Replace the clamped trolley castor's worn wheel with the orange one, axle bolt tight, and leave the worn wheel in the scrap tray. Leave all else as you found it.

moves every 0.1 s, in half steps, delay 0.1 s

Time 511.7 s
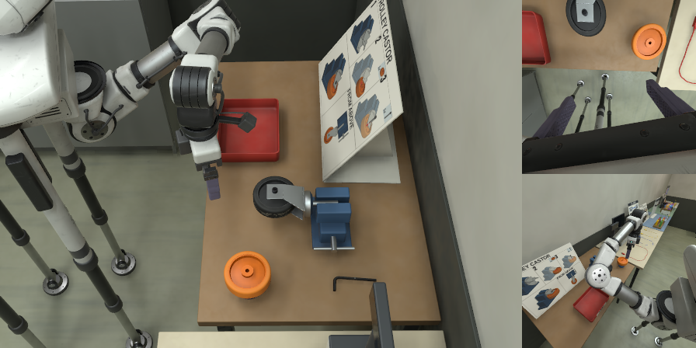C554 R469717411501600500526500404110e470695494

hold
R500496500
R500484500e500484500
R500466500e500466500
R500450500e500452500
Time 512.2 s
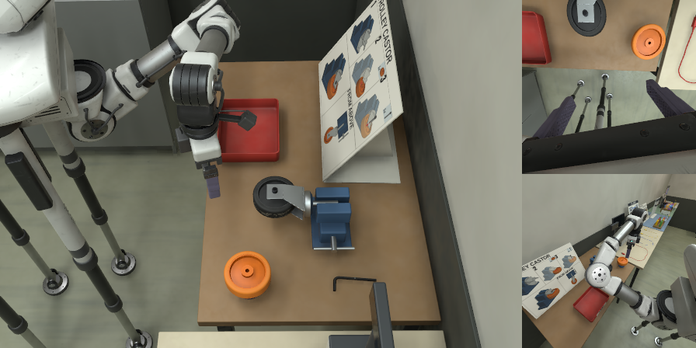C554 R469716411501600500526500404110e470694493

R500444500e499448498
R500446500e499450498
R500452500e500454500
R500456500e500456500
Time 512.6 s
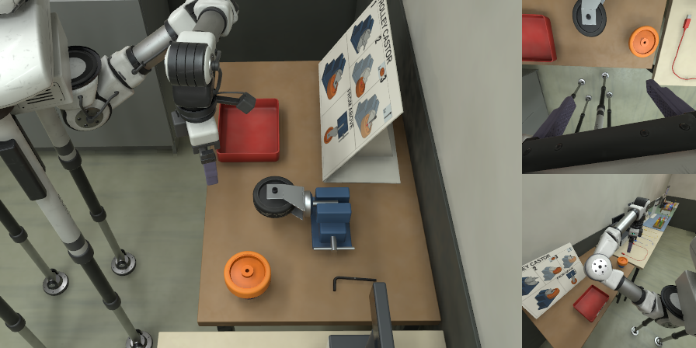C554 R469703411501600500526500404110e470684493

R500458500e500456500
R500460500e501458502
R500470500e502462504
R500484500
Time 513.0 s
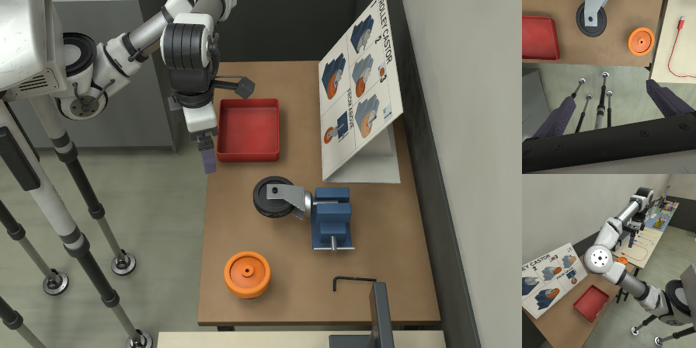C554 R469695411501600500526500404110e470675493

hold
hold
hold
hold
R516516491496492500460
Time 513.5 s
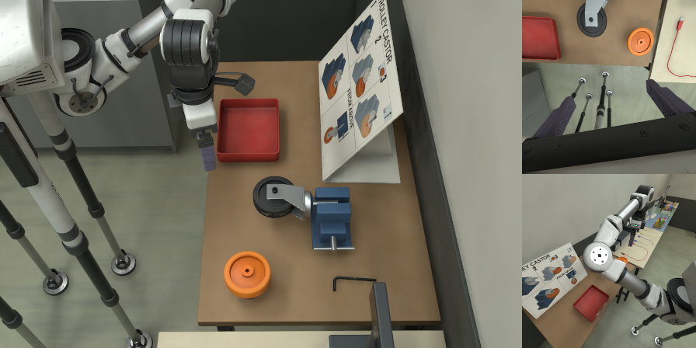C554 R469694411501600500526500404110e470672494

R534534484492482501460
R555554475486474503460
R565564469484470504460
R571572467483466505460
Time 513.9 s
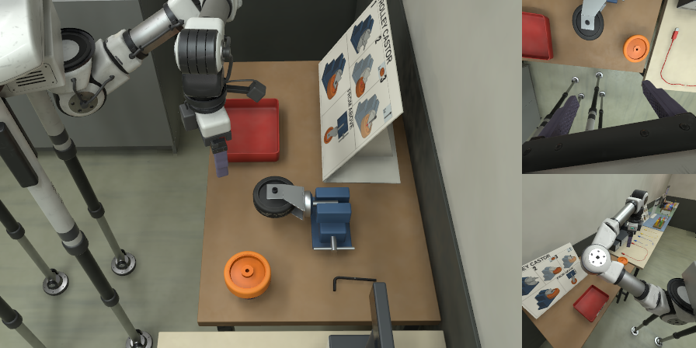C554 R475700408500600495536495407091e471676495

R572572464483466505460
R574572463481466506460
R576574463481466508472
R576574463482466509500
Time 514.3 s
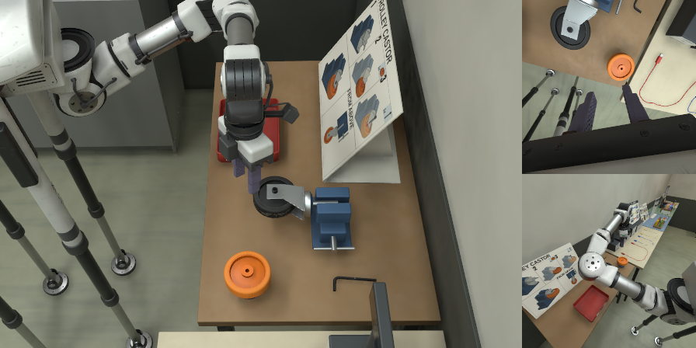C554 R490715401499598483558487419034e475685496

R574574463482466509500
R574574465482466509500
R574574465483468511500
R574572463484468513500
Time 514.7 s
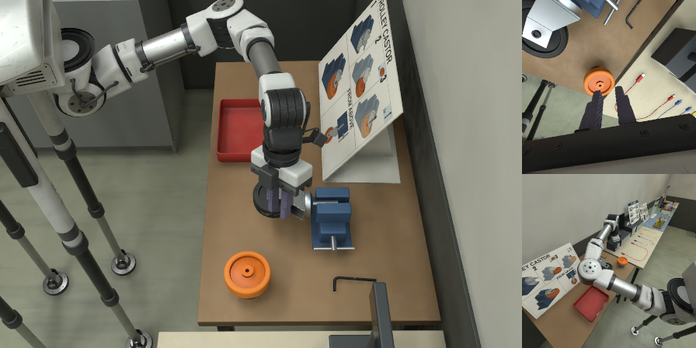C554 R504728394497596472574483435020e479696494

R574574463482468514500
R576574463482468514500
R574576463483468516500
R567582468483468518500
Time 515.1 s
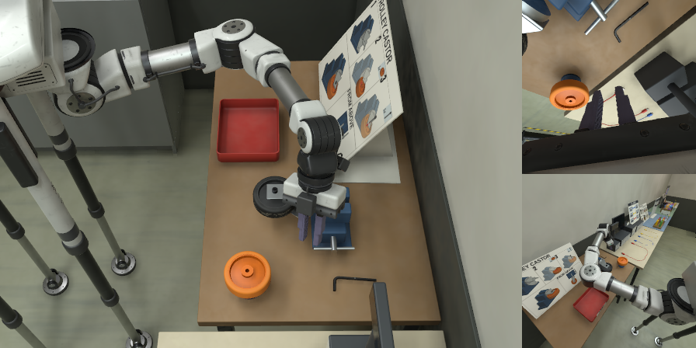C554 R519743387496591460588484456020e482708490

R556588473483468518500
R538588482483470518500
R521582489485472517500
R509568496488478513500
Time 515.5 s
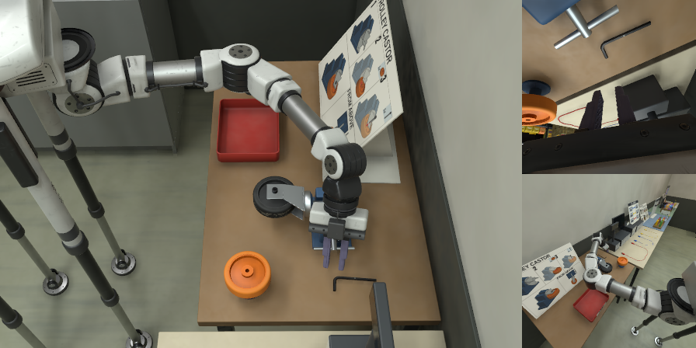C554 R533763381495585447598494480020e483721485

R504552498493486509500
R500528500
R499510498498498501500
hold
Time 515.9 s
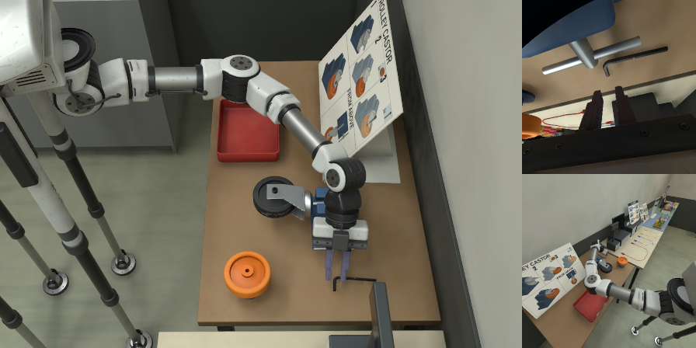C554 R534774381495581442600500491020e482729486

R500500500
R501502502
R503516501
R503530501
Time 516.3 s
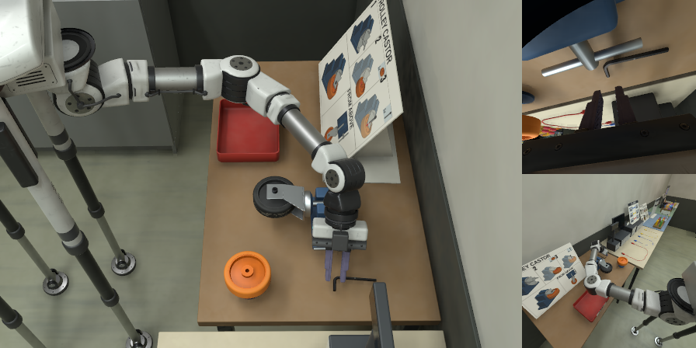C554 R534774381495581441600500491020e481730487

R503538501
R501536502
R501526502
R500516500
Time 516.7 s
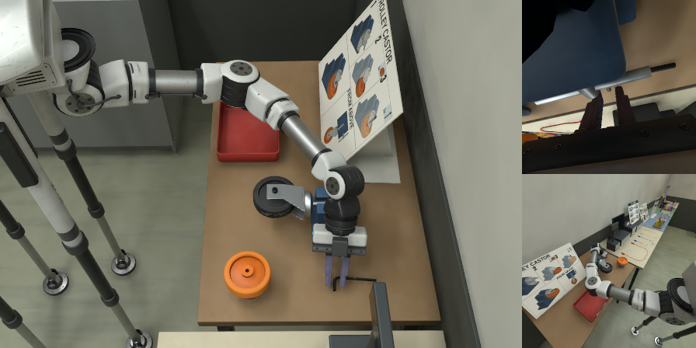C554 R534781381495581441600500491020e481733486

R500508500
hold
hold
R500502500500500500480
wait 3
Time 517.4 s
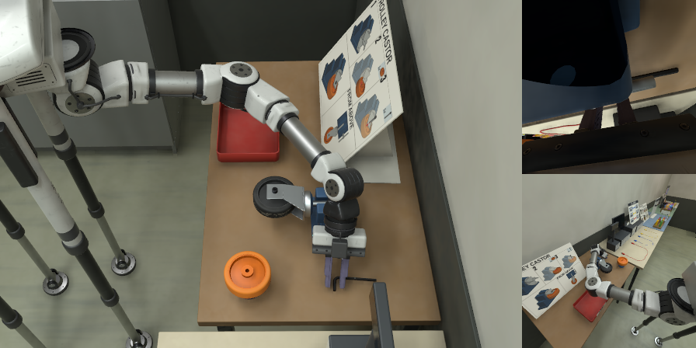C554 R534783381495581441600500491020e481734486

hold
hold
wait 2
R500494500
R500480500
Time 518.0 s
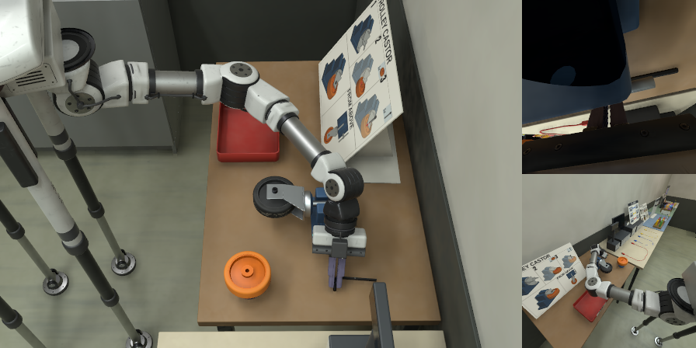C554 R535783381495581441600500491005e481734486

R502460499509490501500
R502446499523470499500
R501438502533456502500
R498436505536450505500
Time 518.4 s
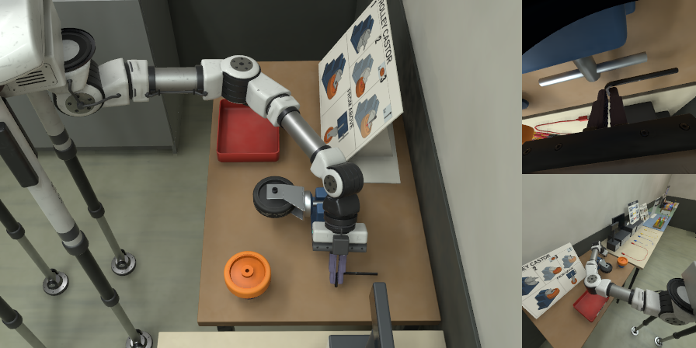C554 R535776381500585447600500500005e482727486

R497438510537450506500
R496438512537450511500
R492442518536450514500
R488442522535450516500
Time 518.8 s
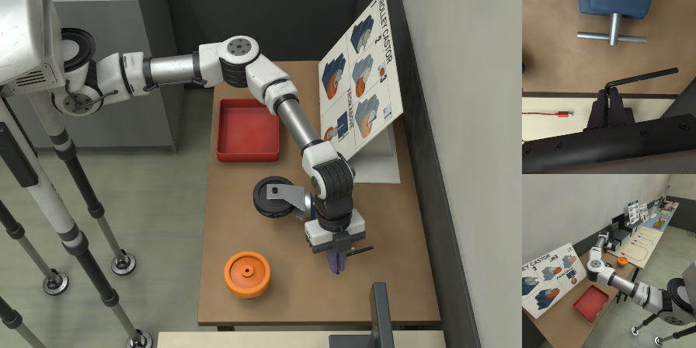C554 R534765382510594469595500531005e484708478

R485446528534450519500
R481448534531450522500
R477456540528450525500
R472462544527450528500
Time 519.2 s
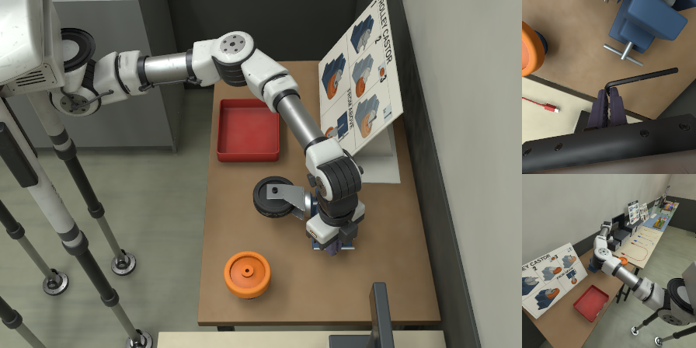C554 R532753387505600494578500563005e483697467

R468468548524450531500
R465472551522450532500
R464480554518450534500
R462486554514450535500e500496526
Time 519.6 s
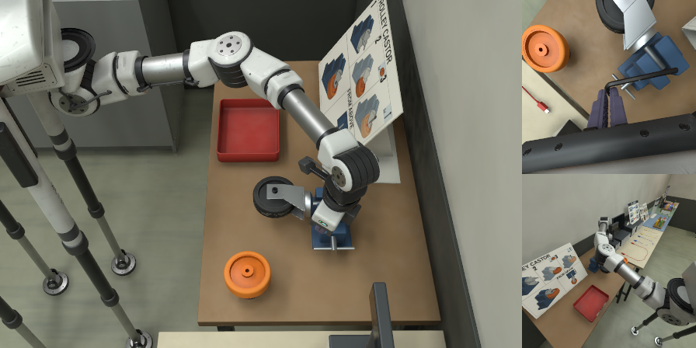C554 R525745396483598509550500587005e482694464

R460490555511450537500e498498544
R458490556506450536500
R458494556504450537500
R460494555501448539500
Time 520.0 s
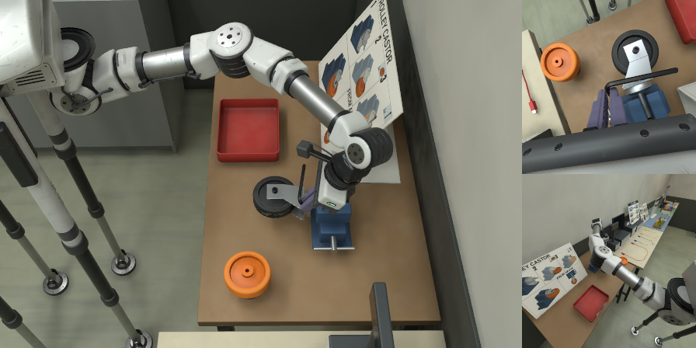C554 R516742409454589505512500599005e482694472

R458496556496448538500
R457502554492450538500
R460512551489450537500
R465526542488452535500
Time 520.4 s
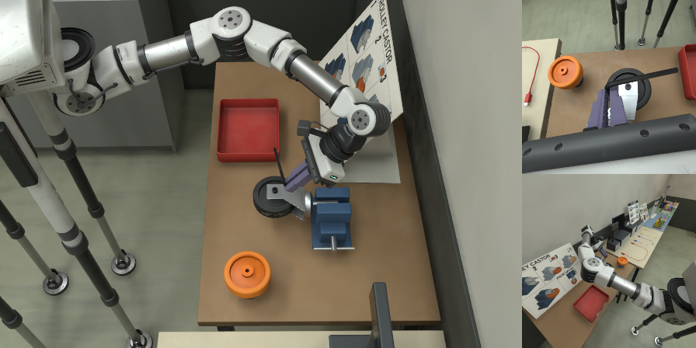C554 R507741420434573483476500597005e480699492

R475532530489462526500
R486530514
R495520504
R499510498500500500500
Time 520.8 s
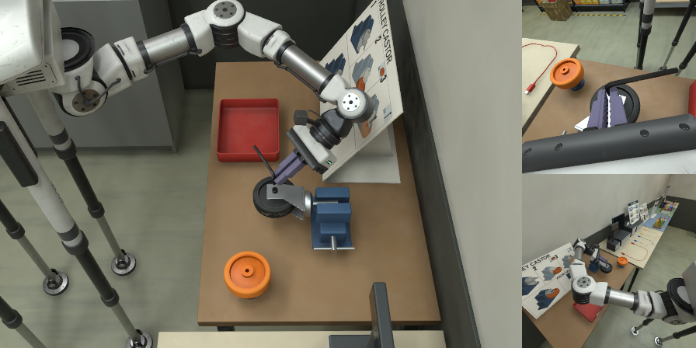C554 R502747427429559461452500588005e475707508

hold
hold
R503508501
R503514503499500498500
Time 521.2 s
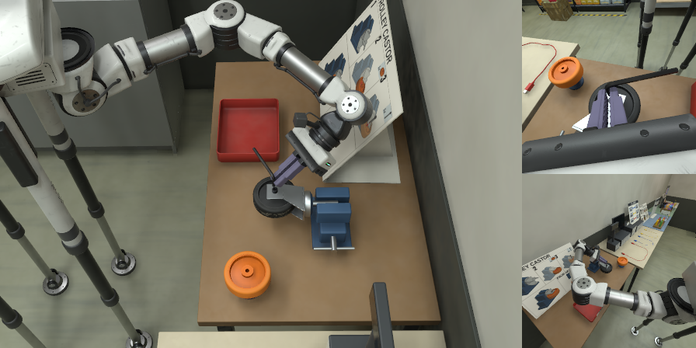C554 R502748426429559461452500587005e475708508

R503516503
R503512503501500497500
R501510502
R500508500
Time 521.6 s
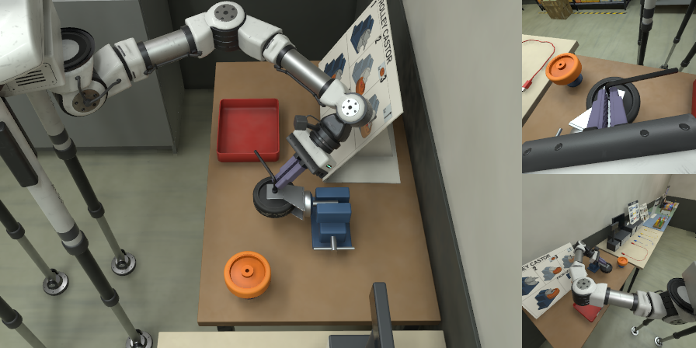C554 R503751427430560461452500587005e475709508

R500506500
R500506500
R499508498
R500510500
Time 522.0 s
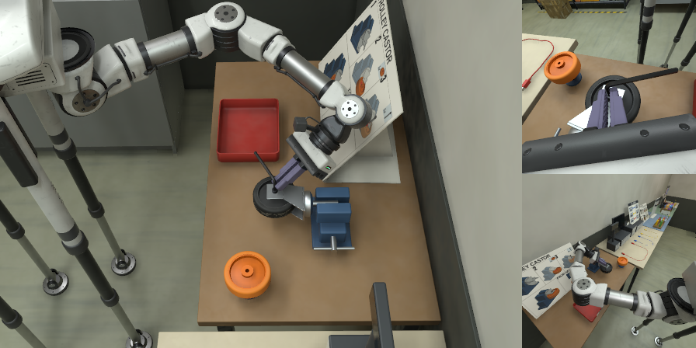C554 R503753427430560461452500587005e475709508

R500506500
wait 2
R500502500500500500514
R500502500500500500508
hold
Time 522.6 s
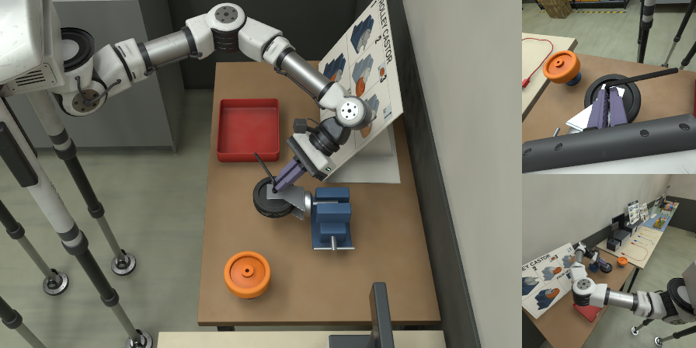C554 R503754427430560461452500588005e475710508

hold
hold
hold
R505496502
R514492507
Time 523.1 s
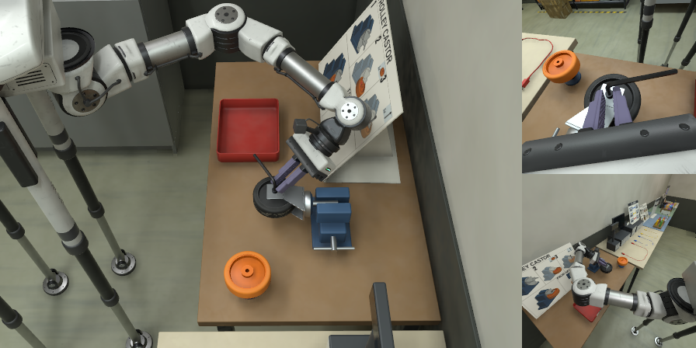C554 R503754427430560461452500588013e475710508

R520488511506500489500
R525490514516500470500
R526492517522500459500
R527496524522500459500
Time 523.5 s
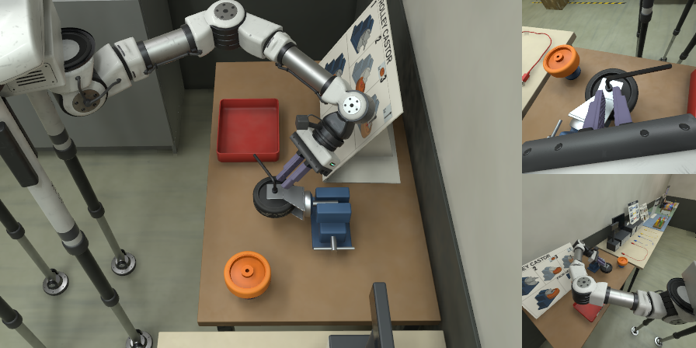C554 R506752429436568464452500587013e475706508

R524500531522500463500
R517502541520500464500
R500500548520500464500
R481498555518500465500
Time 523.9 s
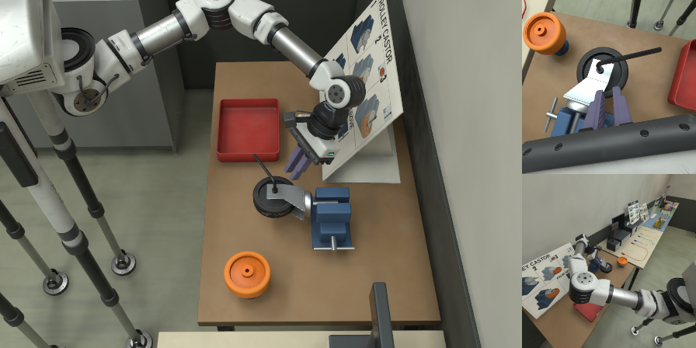C554 R511752435457587477452500588013e471694511

R465500547518500465500e448458553
R452500530520500464500e456484550
R448500510520500464500e466490538
R450498499519500466500e477490522
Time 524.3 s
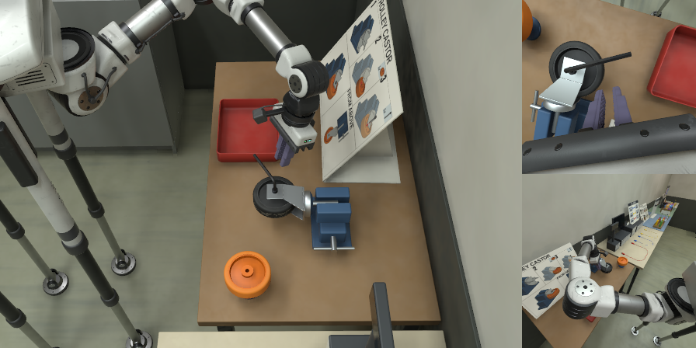C554 R505752444481598490452500588013e461685522

R457498494515500472500e487494512
R461500490e495498504
R464500485503500497500e499496498
R460500477e508504493
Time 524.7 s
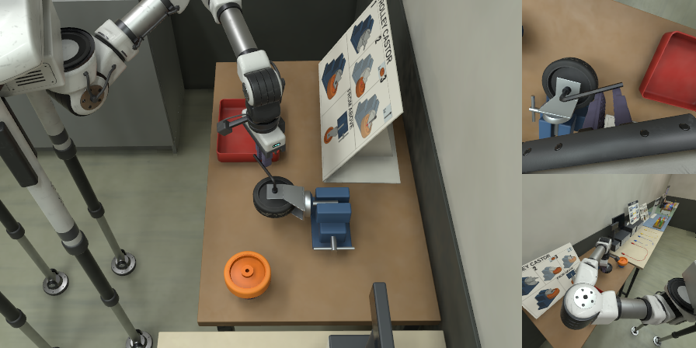C554 R496751443501600500451501587013e458684525

R452502461e521524489
R450502445e534526473
R463504431e542514455
R495502424
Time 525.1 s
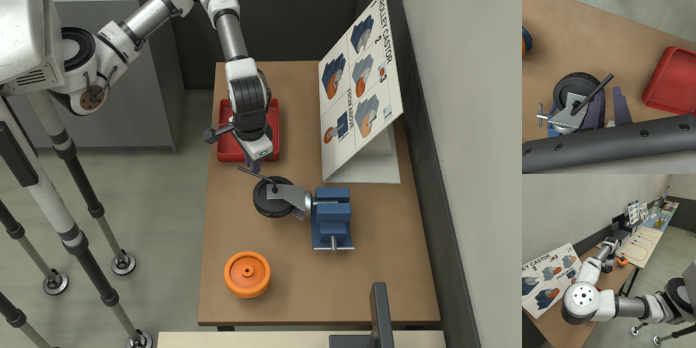C554 R488751436501600500451500587013e461686522

R520502427
R534500436
R532500457
R518500480
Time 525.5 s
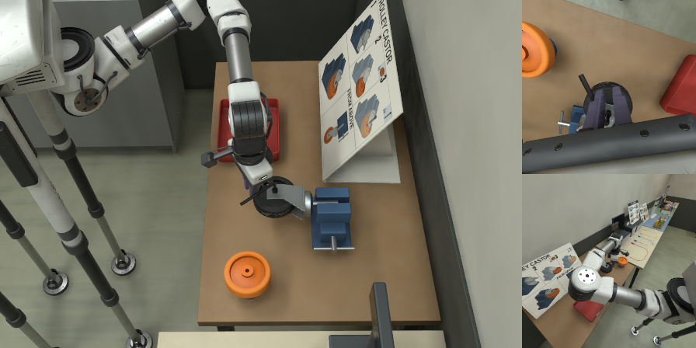C554 R489752423500600500452500588013e470687509

hold
hold
R523500488
R547500479500498500500
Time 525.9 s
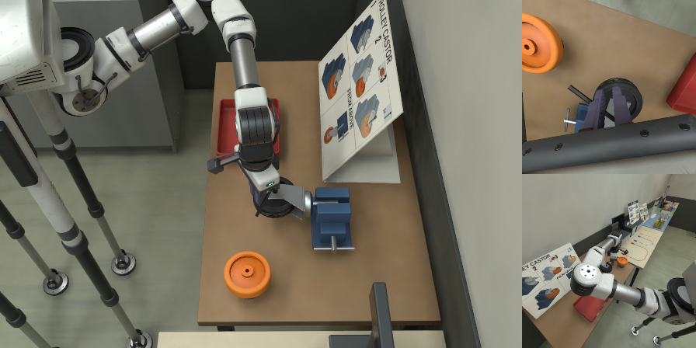C554 R493752419500600500452500588013e471687507

R569500485500496500500
R577500503500494500500
R571500536500494500500
R555500566500494500500
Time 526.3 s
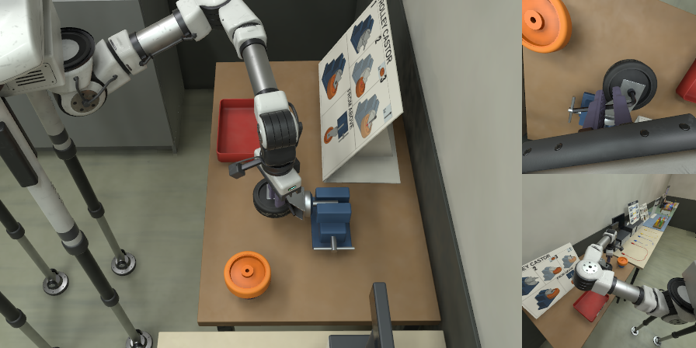C554 R505751417500600500450500586013e474688502

R518500586499494498500
R478498584499494498500
R441498561500494500500e456494568
R419498529500494500500e465492547
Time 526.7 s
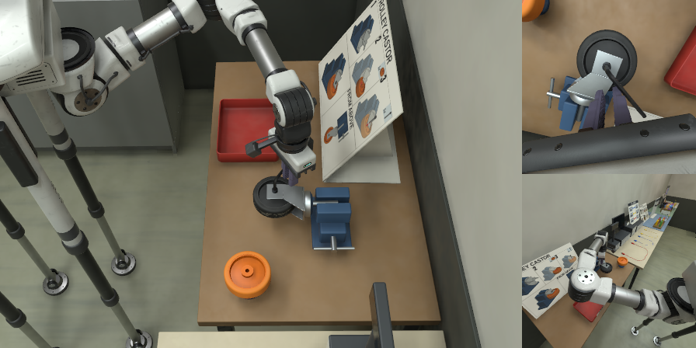C554 R510751432500600500446500584013e468689513

R416500485500494500500e486488512
R428498450500494500500e510484477
R462500423501494502500e533488443
R501500413501494502500e544496424
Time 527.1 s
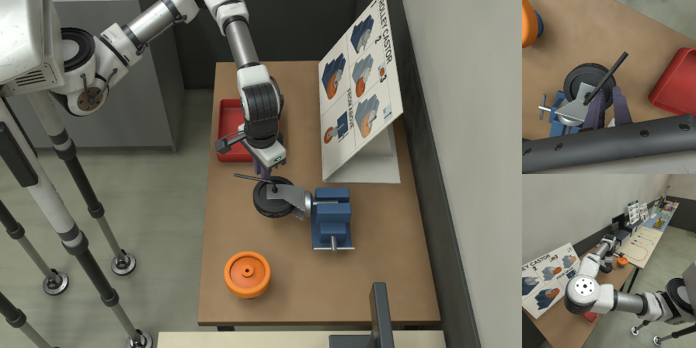C554 R494751431501600500442501582013e465686517

R543502426501494502500e543506424
R573500451500494500500e534514441
R587500495500494500500
R581500534500494500500
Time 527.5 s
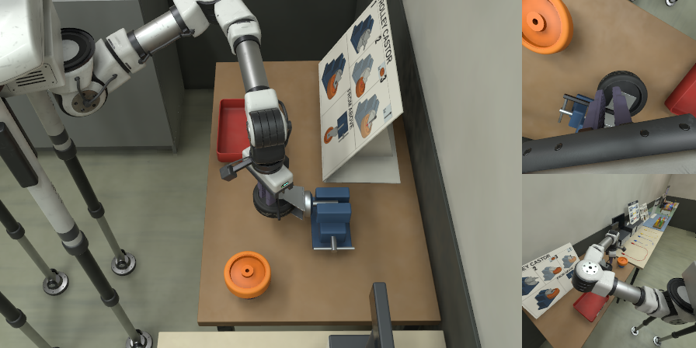C554 R500751417500600500439500579013e473687503

R554500569499494498500
R519500585499494498500
R475498582499494498500
R440498564500494500500
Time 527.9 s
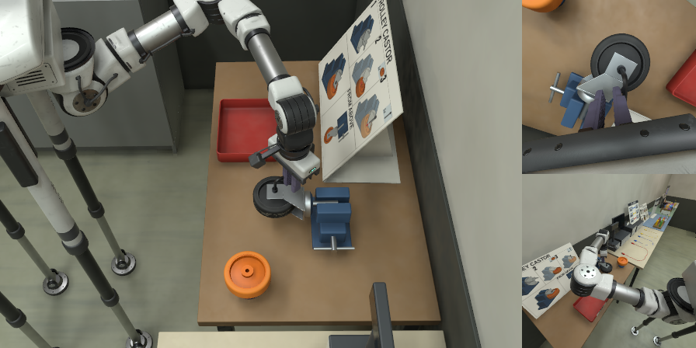C554 R511751428500600500435500576013e471688509

R417498525500494500500
R414498485500494500500
R432500445501494502500
R462500423501494502500
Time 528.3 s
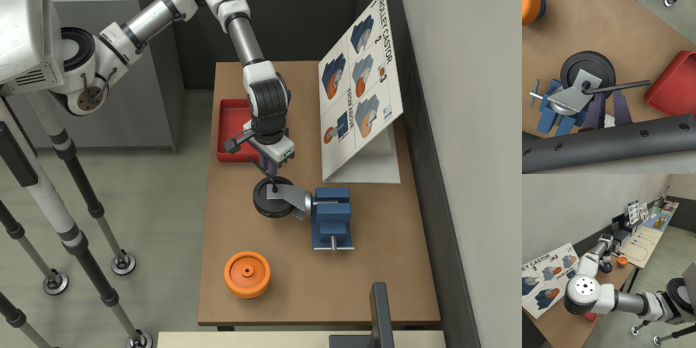C554 R497751434501600500432501573013e463685518

R507500415501494502500
R545500425
R573500457500494500500
R586500493500494500500
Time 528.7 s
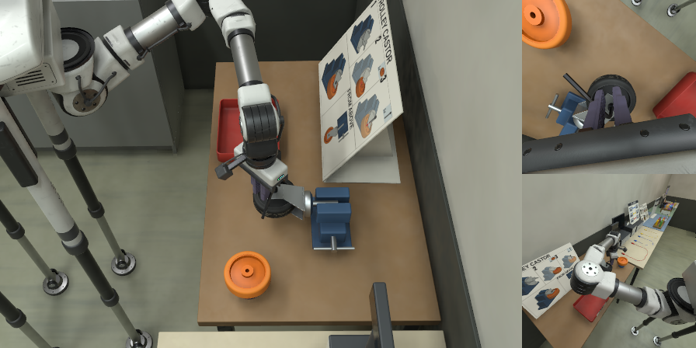C554 R496751419500600500429500571013e471684505

R578500537500494500500e503520512
R554500569499494498500
R514500587499494498500
R476498583499494498500
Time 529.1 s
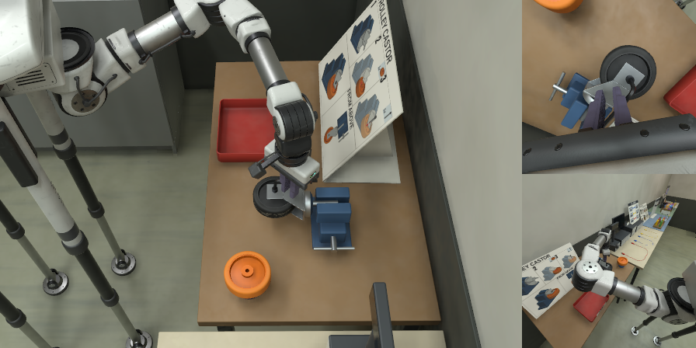C554 R510751422499600500427499568013e472687505

R437498558500494500500
R417498525500494500500
R416500480500494500500e492504512
R432500445501494502500e522522480
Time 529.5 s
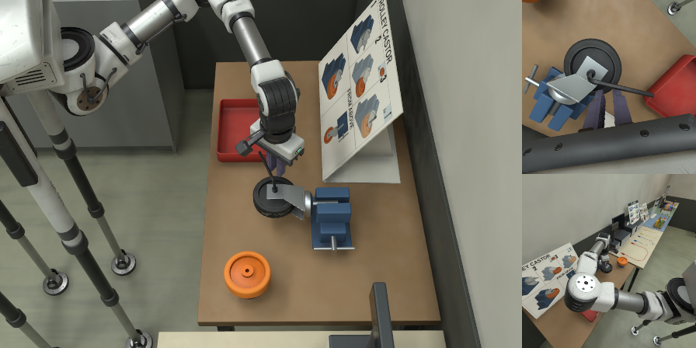C554 R501751436500600500423501564013e463684518

R468500420501494502500e544520443
R506500413501494502500
R547500429500494500500
R575500456500494500500
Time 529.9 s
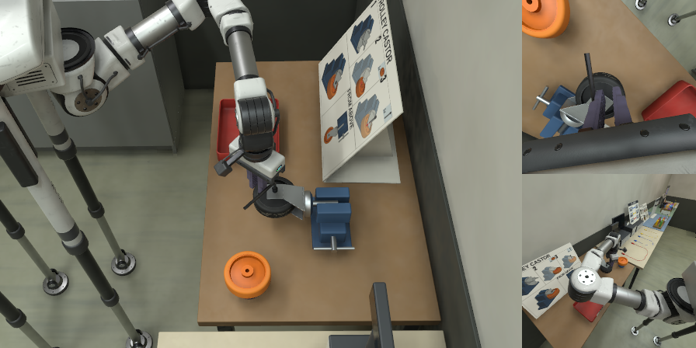C554 R494750422500600500420500561013e470687509

R586500499500494500500
R578502537500494500500
R550500570499494498500
R516498586499494498500
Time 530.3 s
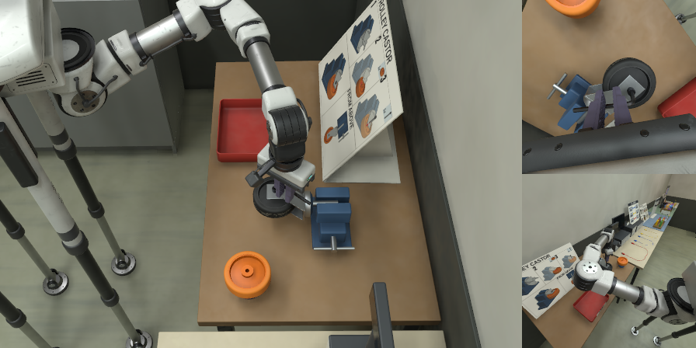C554 R507750418500600500418499558013e474689503

R476498579499494498500
R449498560500496500500
R435498531500496500500
R437500509e480496525
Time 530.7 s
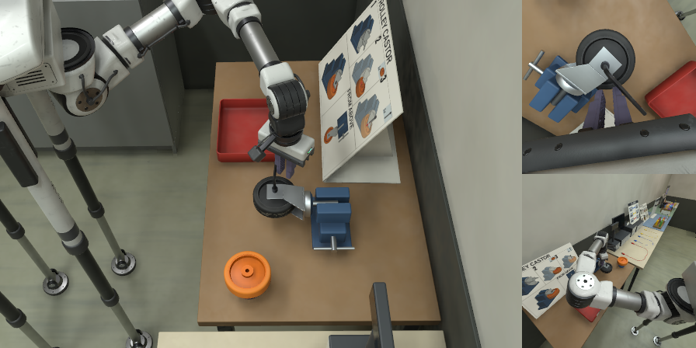C554 R506750435500600500416501554013e466688516

R449500491501496502500
R464500485
R480500489
hold
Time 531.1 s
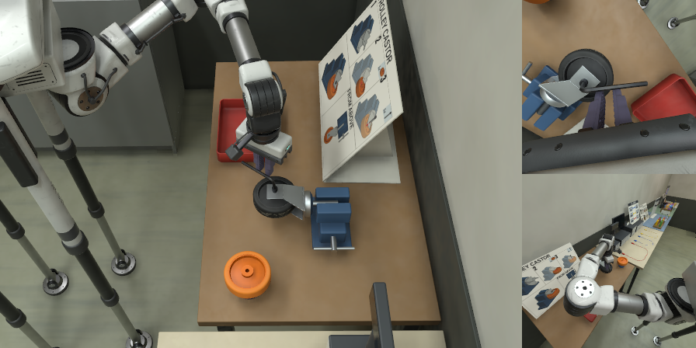C554 R496750435500600500414500552013e463686519

hold
hold
hold
R505498502493500503504
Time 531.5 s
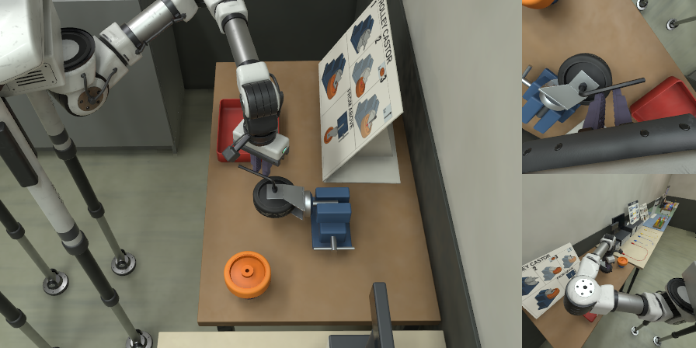C554 R495750434500600500414500552013e463686519

R510496504484500509500
R516496507476500514500
R516496507471500518500
R515496505469500519500
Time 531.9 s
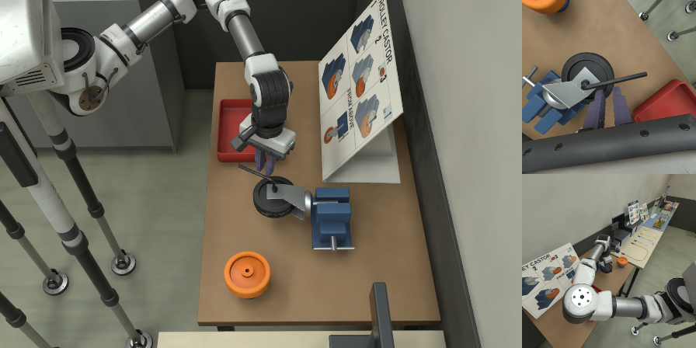C554 R497750435493599488415500552017e462691523

R515496505467500520500
R514496503467500520500
R515496500469498519500
R514496498469500519500
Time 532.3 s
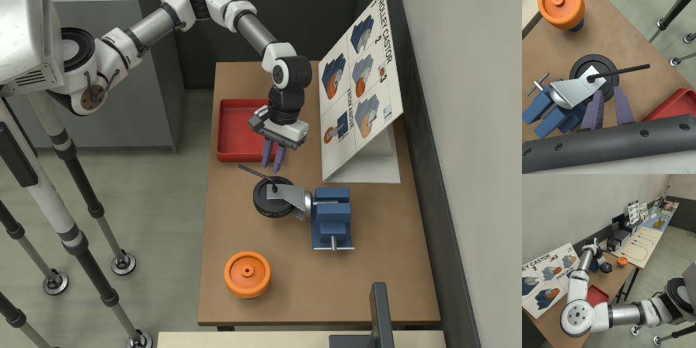C554 R500749436479591465415500552017e460703529

R516498496469500519500
R515498494467500520500
R511498491467500520500
R508500488469500519500
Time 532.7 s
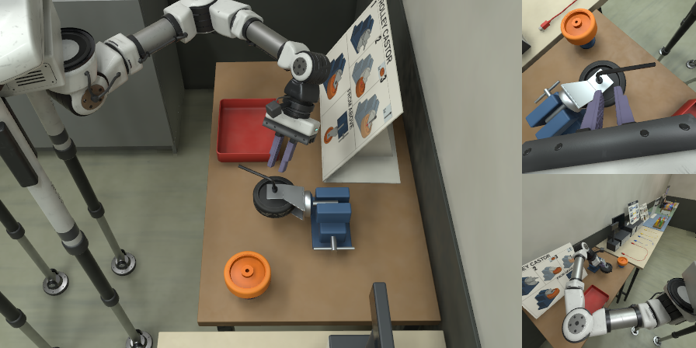C554 R503748435467578446414500552017e459715531

R507502486471500518500
R507502484474500517500
R505502485479500513500
R503500490488500507500
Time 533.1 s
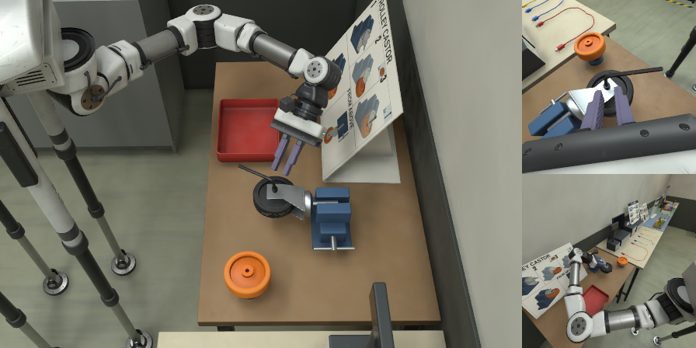C554 R505749433459561432414500552017e459726529

hold
hold
hold
R495506493498500496500
R490512487498500494500
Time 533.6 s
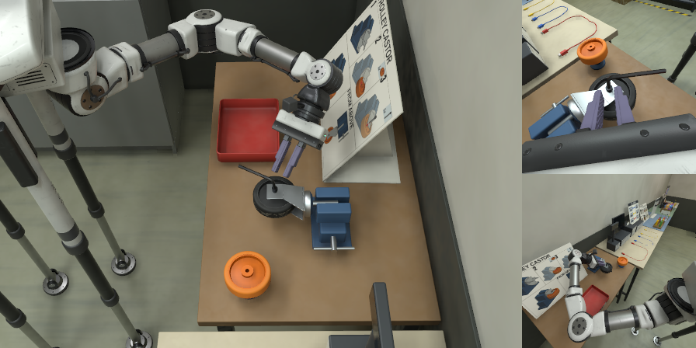C554 R505749432458558430414500552017e460729529

R489516483498500494500
R490514485498500494500
R492512486497502493500
R493510488497502493500
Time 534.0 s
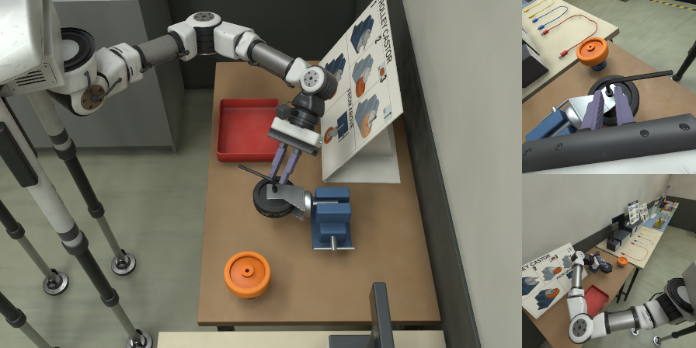C554 R503752429460558429415505552017e459731529

hold
hold
R500500500
hold
R500500500500500500483
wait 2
